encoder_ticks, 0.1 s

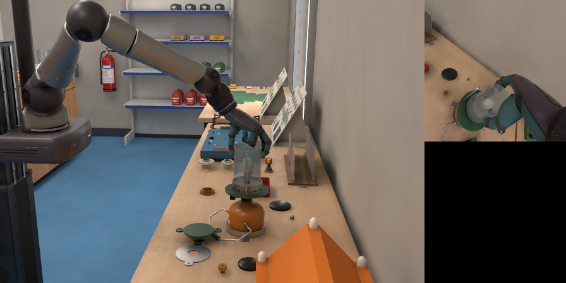R joints 41 53 56 91 101 -33 -129, 661 -21 241, 0 0 -100, 100 -1 0, 72, tips 15 4 124, 24 92 125, 6 92 125, -10 42 56, -22 42 51. Torso joints 763. Base. Camera 679 -1325 632, -9 96 -27, 100 9 0
2511,2648,2684,3084,3197,1669,575,72,15,4,124,24,92,125,6,92,125,-10,42,56,-22,42,51,763,0,0,2048

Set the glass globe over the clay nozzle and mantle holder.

2508,2652,2678,3085,3189,1674,583,58,17,33,122,22,73,125,6,80,124,-10,41,57,-22,42,51,763,0,0,2048
